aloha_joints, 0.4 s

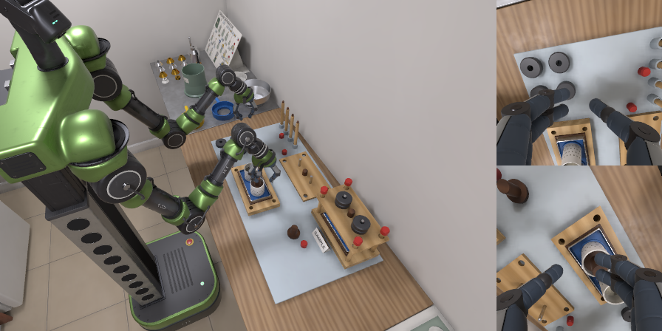R joints -20 14 117 -32 -102 -143, 529 -118 179, 0 -1 -100, -85 53 0, 40, tips 0 -29 145, 12 27 146, -12 28 147. L joints 7 21 110 16 -93 162, 600 251 192, 0 0 -100, 95 -31 1, 24, tips 0 21 145, 12 -20 146, -12 -20 146. Torso joints 616. Base. Camera 230 -763 1085, 22 61 -76, 92 -38 -4
[0.115, 0.361, 1.922, 0.272, -1.622, 2.824, 0.19, 0.000, 0.021, 0.145, 0.012, -0.020, 0.146, -0.012, -0.020, 0.146, -0.350, 0.250, 2.045, -0.552, -1.784, -2.492, 0.32, 0.000, -0.029, 0.145, 0.012, 0.027, 0.146, -0.012, 0.028, 0.147, 0.616, 0.000, 0.000, 0.000]

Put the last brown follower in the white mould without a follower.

[0.115, 0.361, 1.923, 0.272, -1.623, 2.824, 0.19, 0.000, 0.022, 0.145, 0.012, -0.020, 0.146, -0.012, -0.021, 0.146, -0.092, 0.217, 1.999, -0.409, -1.621, -2.635, 0.32, 0.000, -0.029, 0.145, 0.012, 0.028, 0.146, -0.012, 0.028, 0.147, 0.616, 0.000, 0.000, 0.000]
